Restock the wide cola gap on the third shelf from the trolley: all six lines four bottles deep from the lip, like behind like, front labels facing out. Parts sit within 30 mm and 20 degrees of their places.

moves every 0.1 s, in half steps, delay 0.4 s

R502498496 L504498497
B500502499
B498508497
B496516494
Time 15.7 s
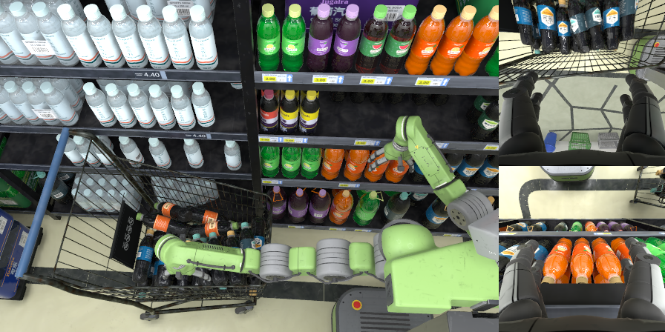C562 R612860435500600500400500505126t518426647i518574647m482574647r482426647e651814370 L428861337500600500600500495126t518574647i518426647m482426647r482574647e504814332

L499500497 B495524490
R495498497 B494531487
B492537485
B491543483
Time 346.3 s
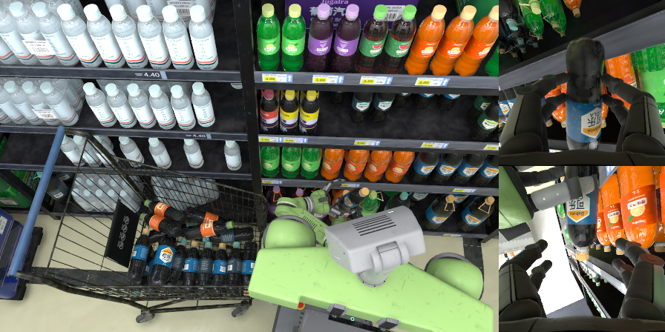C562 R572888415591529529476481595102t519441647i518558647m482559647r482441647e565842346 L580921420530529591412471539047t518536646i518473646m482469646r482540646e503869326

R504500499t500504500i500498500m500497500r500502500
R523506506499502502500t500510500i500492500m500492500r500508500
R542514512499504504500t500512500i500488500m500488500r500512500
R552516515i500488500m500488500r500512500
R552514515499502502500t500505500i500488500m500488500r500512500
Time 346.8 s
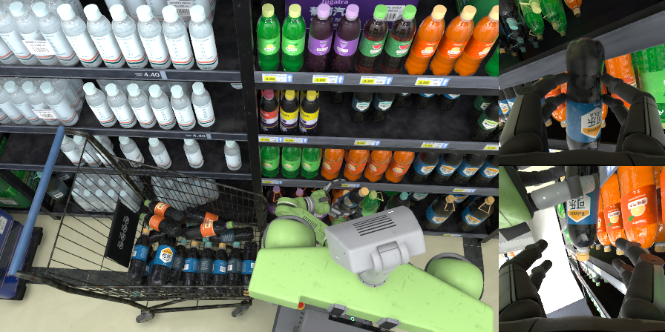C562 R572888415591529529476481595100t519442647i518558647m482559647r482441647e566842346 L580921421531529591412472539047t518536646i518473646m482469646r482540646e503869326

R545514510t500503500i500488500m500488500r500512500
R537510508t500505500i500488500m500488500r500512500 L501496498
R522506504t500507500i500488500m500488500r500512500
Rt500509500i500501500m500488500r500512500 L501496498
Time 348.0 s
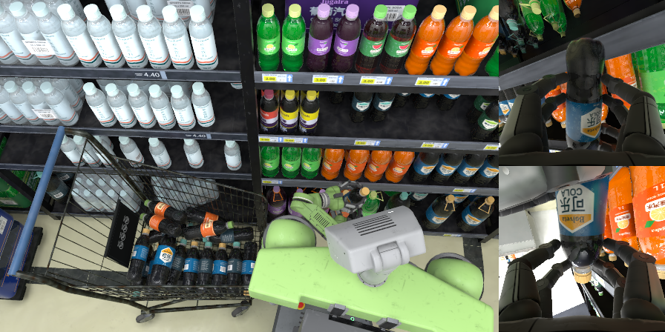C562 R586893420591531526479481596062t519461647i518539647m482525648r482477648e574846347 L580921421530529591412471539047t518536646i518473646m482469646r482540646e503869326

Rm500454471r500544471
Rr500544472
R503498497
R503496497
R503494497
R503492497
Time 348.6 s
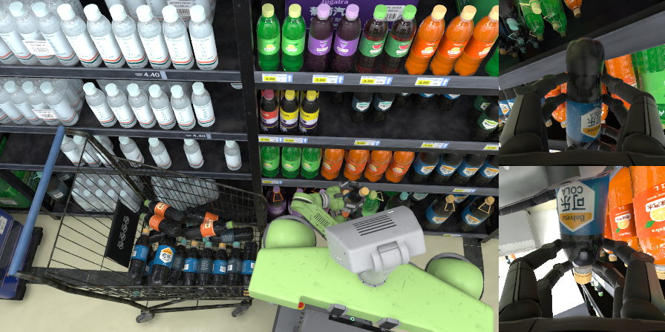C562 R586893420591531526479481596054t519466646i518537646m482523646r482480646e574846347 L580921421531529591412472539046t518536646i518473646m482469646r482540646e503869326

R503492497
hold
hold
L501496498
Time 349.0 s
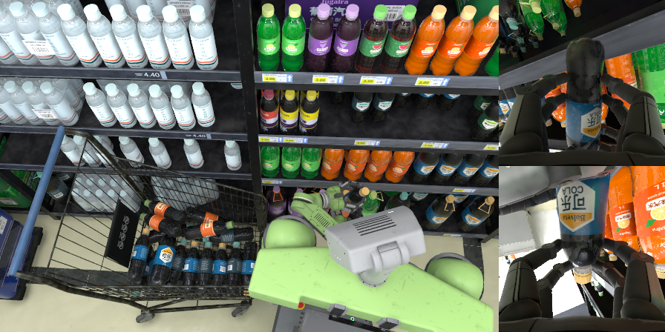C562 R587893420591532527479481596054t519467646i518537646m482522646r482481646e574846346 L581921421531529591412472539046t518536646i518473646m482469646r482540646e503869326

hold
hold
hold
L501500498t500471491i500541479m500543480r500454483
Lt500487498i500519494m500520495r500479496
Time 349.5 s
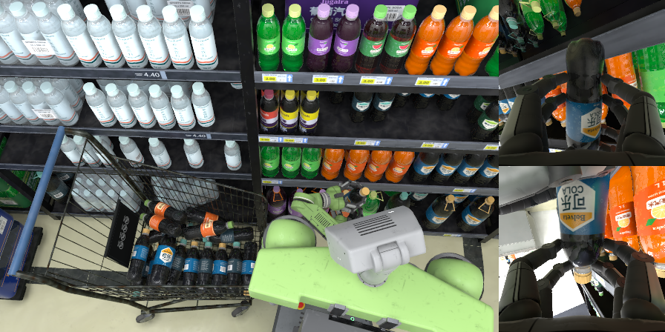C562 R587892420591532527479481596054t519467646i518537646m482522646r482481646e575847346 L581920421531529591412472539046t518536646i518473646m482469646r482540646e503869326

Rt499536486i500449477m500454472r500543473 Lt500501500i500500501m500500501r500500501
Lt500501500i500499500m500499500r500501500
Lt500502500i500499500m500499500r500501500
Lt500502500i500499500r500501500
Lt500504500i500497500m500497500r500504500
Lt500509500i500484499m500487499r500509500
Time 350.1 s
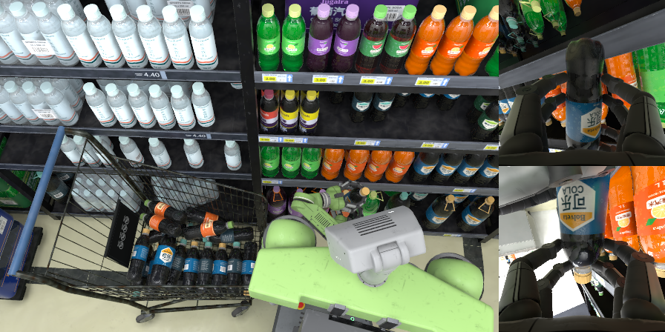C562 R587892420591532527479481596054t519467646i518537646m482522646r482481646e575847346 L581920421531529591412472539049t518537646i518471647m482467647r482541646e503869326

Lt500514500i500475498m500479499r500514500
Lt500516500i500475499m500479499r500517500
Lt500517500i500481500m500483500r500518500
Lt500514500i500484500m500485500r500518500
Lt500513501i500486500m500486500
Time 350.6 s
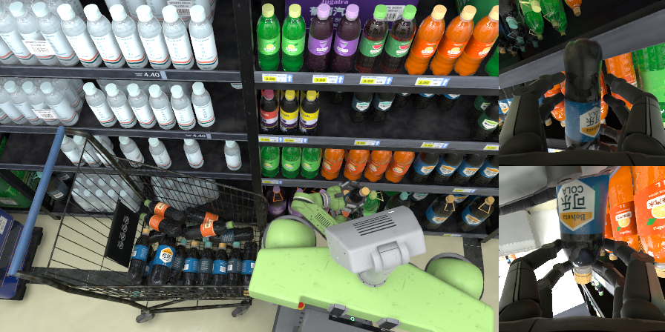C562 R587892420591531526479481596054t519467646i518537646m482522646r482481646e575847346 L581920421531529591412472539062t518542646i518464647m482461647r482546646e503869326

Lr500505500
Lt500506500
Lt500502499
Ri500449476r500543474 Lr500499500
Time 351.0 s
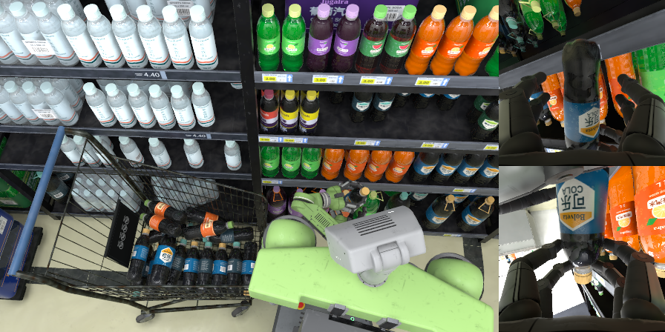C562 R587892420591531526479482596054t519467646i518537646m482522646r482481646e574846346 L581920421531529591412472538116t518566646i518434646m482434646r482572646e503869326

hold
hold
hold
L501498496
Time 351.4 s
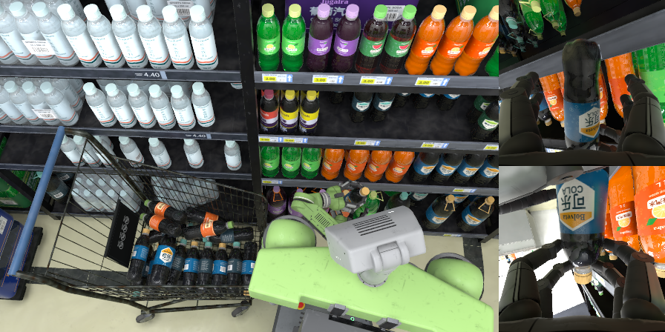C562 R587892420591531526479482596054t519467646i518537646m482522646r482481646e574846346 L581920421531529591412472538126t518573647i518427646m482427646r482574646e503869326

L495496482
L487490465
L480484445
R501494496 L476478429
R507482498501496496500 L465478440498490493500
R517466499500490492500 L452482464497478482500
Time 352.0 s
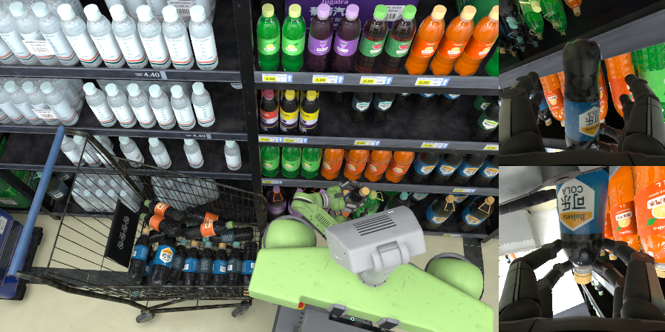C562 R587892420591531526479482596054t519467646i518537646m482522646r482481646e574846346 L580920420530529591412472538126t518573646i518427646m482427646r482573647e502869326

R532442498499486483500m500454473r500542475 L441488490495466474500
R540418497498484477500 L434490504494458469500
R545398496497484474500 L432488512495454467500
R545386494495484474500 L434484515497452468500
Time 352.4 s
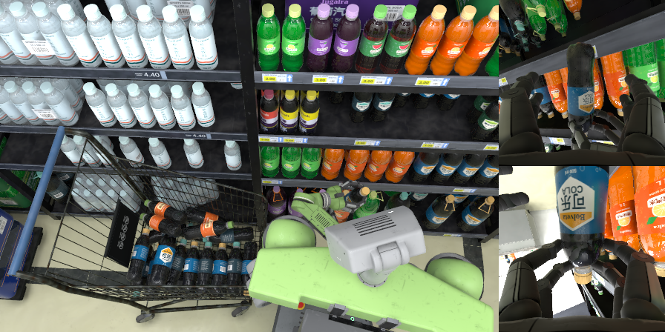C562 R587891420591530527478482596054t519467646i518537646m482522646r482481646e575847345 L575917408529529591411474537126t518573646i518427646m482427646r482573647e492867323

R545378496496486478500 L435480517497450468500
R544378500496488484500 L439478518498450468500
R546378507495488488500 L440474521498448470500
R549382512494486492500 L442470523497448472500
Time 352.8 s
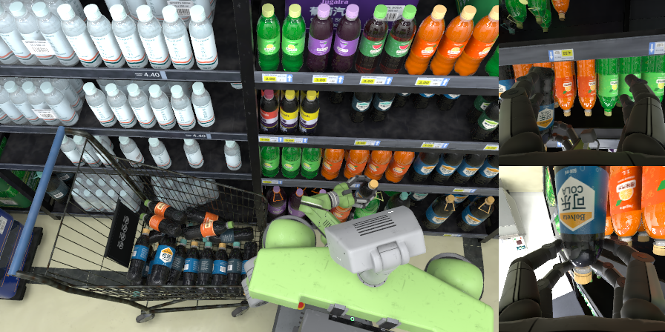C562 R596872420591516538463490592054t519467646i518537646m482522646r482481646e586851334 L559914408506530595400498507126t518573646i518427646m482427646r482573646e489866323

R551384516495484496500 L444468524497448474500
R554384521495480496500 L444466524496446476500
R554384523495478495500 L444466524494446476500
R552384521495478495500 L445464524495448474500
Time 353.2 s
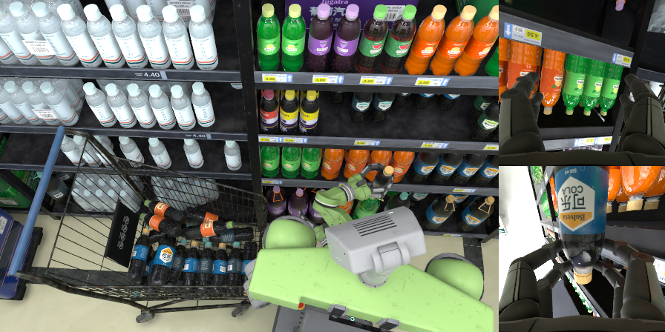C562 R604850421589509545455497589054t519467646i518537646m482522646r482481646e591850328 L547910412483532593404517476126t518573646i518427646m482427646r482573646e491867322

R556382516496480493500 L442464523493448473500
R559386510496480493500e521468493 L442462523491448473500e528504512
R565394512495472496500e524474494 L437460524492448471500
R570402516496464501500e528486506 L435460523490450470500
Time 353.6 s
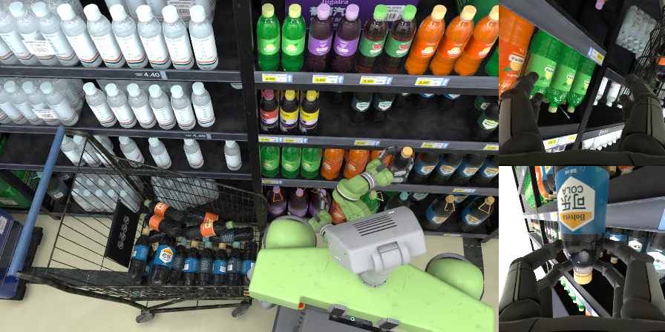C562 R617824427581509558441503581054t519467646i518537646m482522646r482481646e598844325 L532903417454543578428534440126t518573646i518427646m482427646r482573646e500868323

R567420519499454504500e531498507 L430460520491452466500
R554442523504448507500e535498501 L426460519493454465500e519500522
R537462531508456508500e532502513 L419458515496454463500
R521472543510468507500 L414456511498456464500
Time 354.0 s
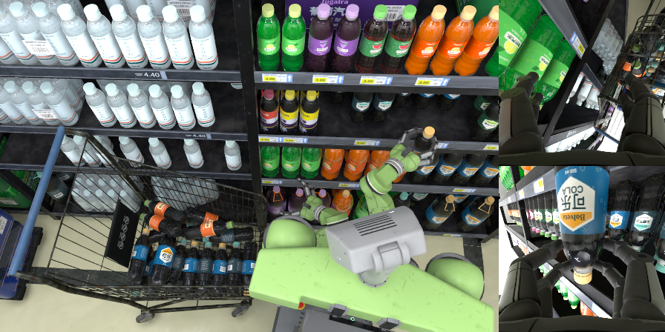C562 R630801431569510571428508569054t519467646i518537646m482522646r482481646e602839325 L519896421440558556462541417126t518573646i518427646m482427646r482573646e509868328

R510486561507482504500 L405458505500458463500
R504496576 L399462499505458460500
R500500581t500537485m501455474r501542476 L395464489509458461500
R501502579 L393466482511460461500
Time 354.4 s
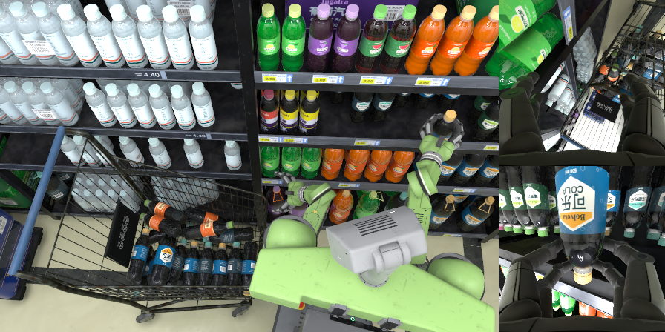C562 R640791436546510588411503546054t519467646i518537646m482522646r482481646e608839327 L506890424442573536497541409126t518573646i518427646m482427646r482573646e512867334

R502512573 L390468471515460463500
R503524565 L389472465518460464500
R502536561 L390476455520460464500
R500540558 L394480449522460467500
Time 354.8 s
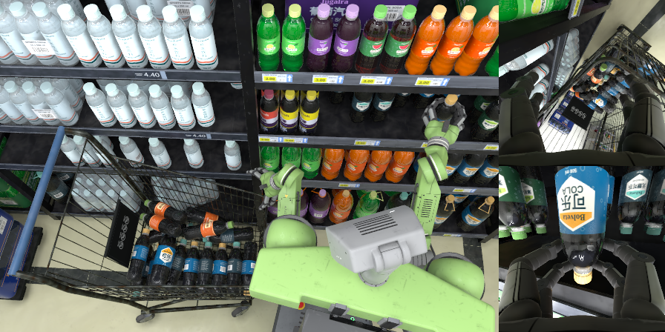C562 R642789451539508592408501539054t519467646i518537646m482522646r482481646e610836337 L486882424457588522536539415126t518573646i518427646m482427646r482573646e511864342

R499538548 L396482442526460468500e469494493
R499530535 L399484437528460468500
R498524522 L403484429529462471500
R498518514 L409482423528462473500
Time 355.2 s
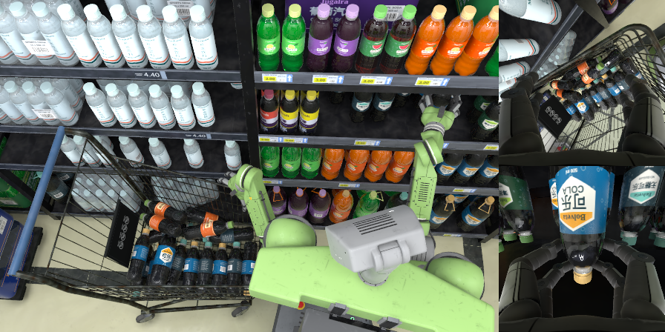C562 R643794467539508592408501539054t519467646i518537646m482522646r482481646e611833347 L461876416478594525571532438126t518573646i518427646m482427646r482573646e504859343

R499510504 L422480422529464477500
L433480427526468480500
L450484442521476485500
L466488459515484490500
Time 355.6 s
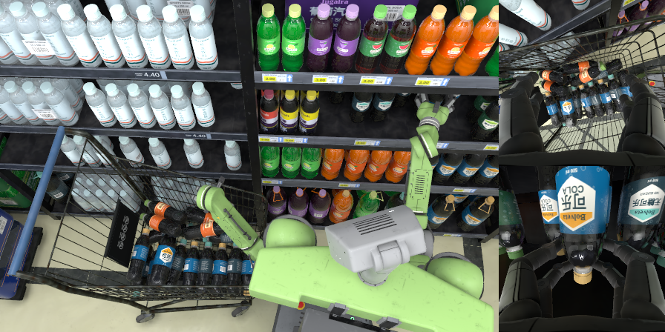C562 R643801475539508592408501539054t519467646i518537646m482522646r482481646e612834350 L440873403492592539591523467126t518573646i518427646m482427646r482573646e498857340

Ri501449475m501455474r501542476 L484492477507490496500
R502504501 L494496490
L499498496500498500500
hold
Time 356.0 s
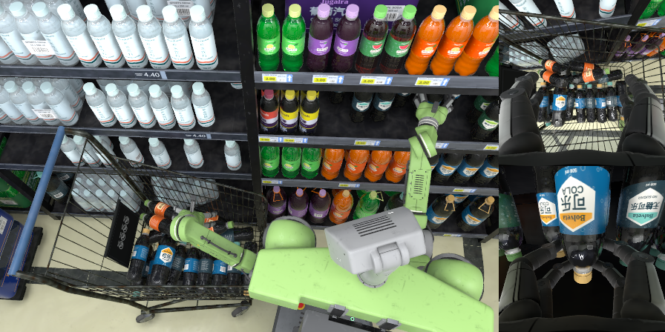C562 R643801475539508592408501539054t519467646i518537646m482522646r482480646e612834351 L428870391495585553598514488126t518573646i518427646m482427646r482573646e495855337

hold
L502498499
hold
hold
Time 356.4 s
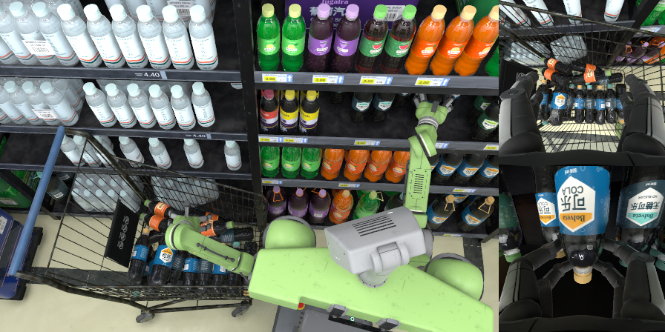C562 R643801475539508592408501539054t519467646i518537646m482522646r482480646e612834351 L426869388494583555599512493126t518573646i518427646m482427646r482573646e494855336

hold
R503498497
hold
Ri501449475m501455474r501542476
R501498496i501449475m501455474r501542476
R501496496i501449475m501455474r501542476
Ri501449475m501455474r501542476
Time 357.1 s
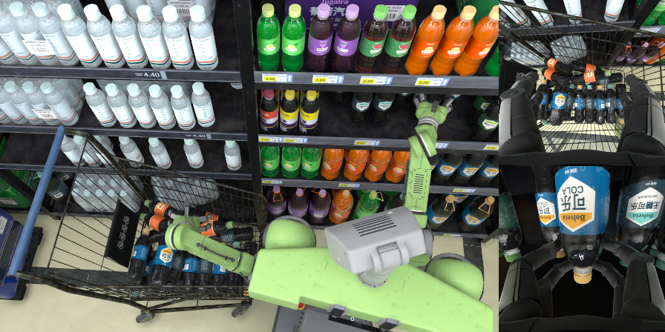C562 R643801475539509592408500539054t519467646i518537646m482522646r482480646e612834351 L426869388494583555599512493126t518573646i518427646m482427646r482573646e494855336

Ri501449475m501455475r501542477
Ri501449475m501455475r501542477
Ri501449475m501455475r501542477
Ri501449475m501455474r501542476
Rt499537484i501449475m501455474r501542476
Ri501449475m501455474r501542476
R501498496t499534487i501453479m501459478r501538480 Lt500498500i500502500m500502500r500499500
Rt500516496i501477494m501480493r501519493 Lt500492500i500508500m500508500r500493500
Rt501500500i500500501m500499500r500500501 Lt500488500i500513500m500513500r500488500
Rt500499500i500501500m500501500r500499500 Lt500489500i500512500m500513500r500488500
Rt500499500i500501500r500499500 Lt500492500i500512500m500512500r500489500
Rt500499500i500501500m500501500r500499499 Lt500495500i500512500m500513500r500489500
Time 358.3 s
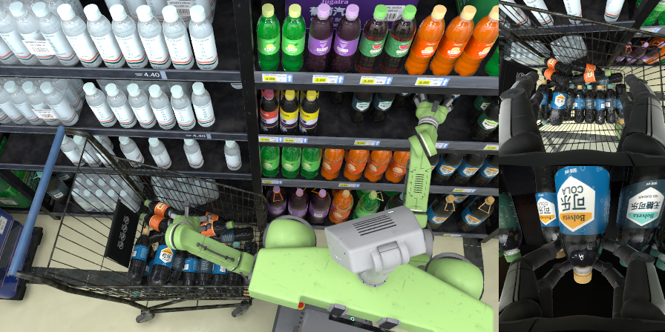C562 R643801476539508592408500539054t519466646i518537646m482522646r482480646e612834351 L426869388494583555599512493126t518571646i518429646m482429646r482572647e494855336

Rt500497500i500502500m500502500r500497500 Lt500496500i500512500m500513500r500489500
Rt499494500i500504500m500511499r500490499 Lt500495500i500512500m500513500r500489500
Rt499496501m500512500r500486500 Lt500493500i500512500m500505500r500488500
Rt499500501i500502500 Lt500491500i500505500m500505500r500490500
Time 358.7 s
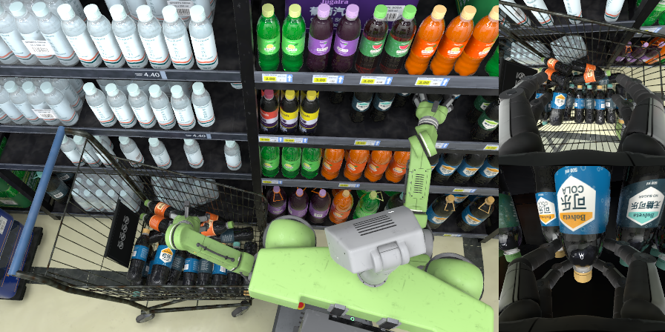C562 R643801475539508592408500539060t519464646i518540646m482525647r482477647e612834351 L426869388494583555599512493097t518558647i518445647m482445646r482557647e494855336

Rt500503500i500499500m500504500 Lt500490500i500504500m500504500r500495500
Rt500503500i500497500 Lt500490500m500504500r500497500
Rt500502500i500496500 Lt500498500i500509499m500508499r500492499
Ri500495500 Lt500499500i500501500m500501500r500499500
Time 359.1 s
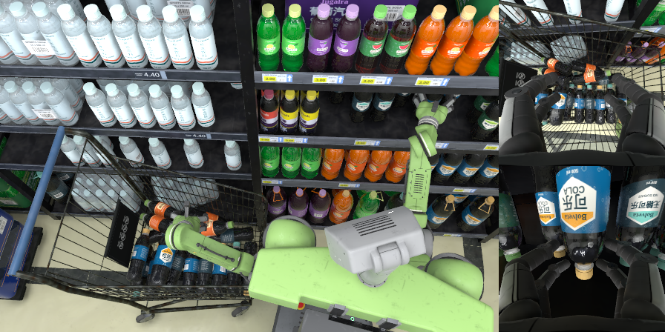C562 R643801475539508592408500539068t519459646i518543646m482533647r482469647e612834351 L426869388494583555599512493078t518552647i518458647m482458646r482545647e494855336

Lt500497500i500503500m500503500r500497500
Ri500496500 Li500497500m500498500r500503500
Ri500496500 Li500498500m500498500r500502500
Ri500496500
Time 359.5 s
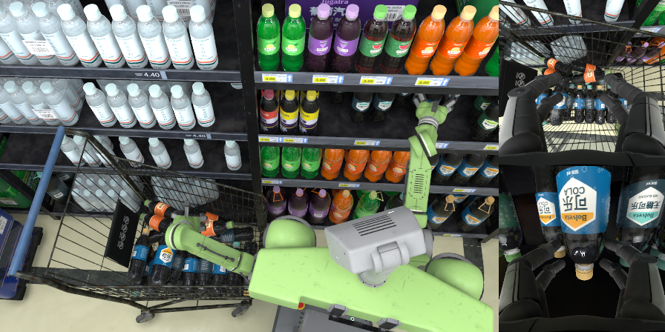C562 R643801475539508592408500539063t519462647i518541646m482537647r482463647e612834351 L426869388494583555599512493062t518541647i518463646m482463646r482537647e494855336

Ri500496500
hold
hold
R498498485
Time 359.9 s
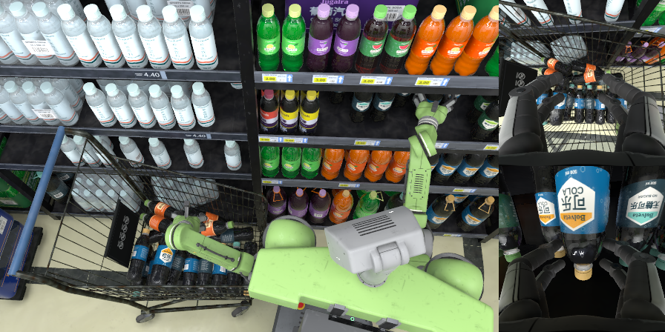C562 R643801475539508592408500539061t518462647i518539647m482537647r482463647e612834351 L426869388494583555599512493059t518538647i518463646m482463646r482537647e494855336

R491496466
R481492449
R475488435i500499500
R464490419i500501500
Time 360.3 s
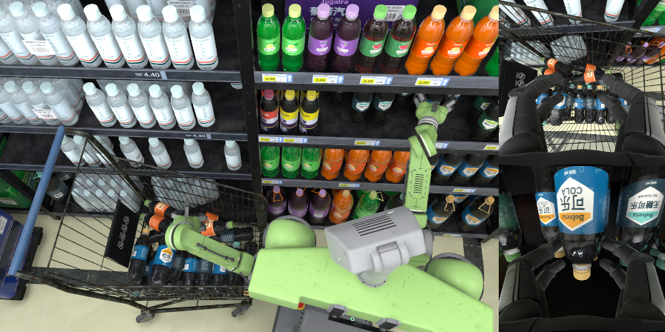C562 R643801475539508592408500539059t518462647i518537647m482537647r482463647e611834350 L426869388494583555599512493059t518538647i518462646m482462646r482538647e494855336

R454494404i500502500
R444498397499498502500
R432502400498496501500
R414512428493488502500
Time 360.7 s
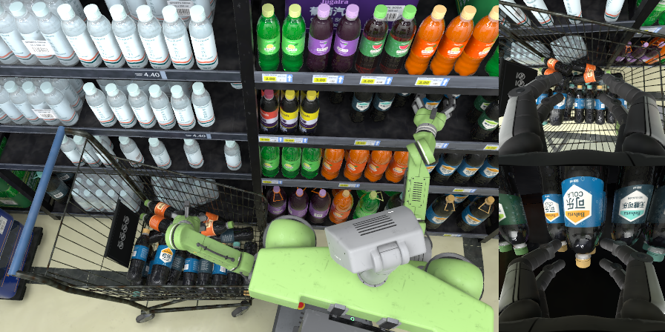C562 R639800466539508592408500539057t518462647i518536647m482537647r482463647e610837344 L426869388494583555599512493059t518538647i518462646m482462646r482538647e494855336

R394520464491480504500
R381526487489474503500
R377528495486472504500
R385526495486474504500
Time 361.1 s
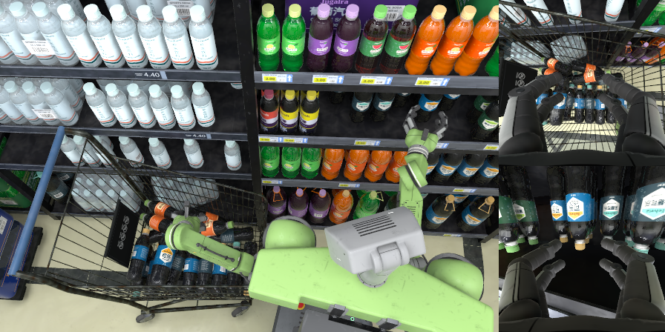C562 R625800444536510593407500536059t518462647i518537647m482537647r482463647e605842325 L426869388494583555599512493059t518538647i518462646m482462646r482538647e494855336

R396524494489476503500
R419518494491482502500
R443512495493486502500
R470506496
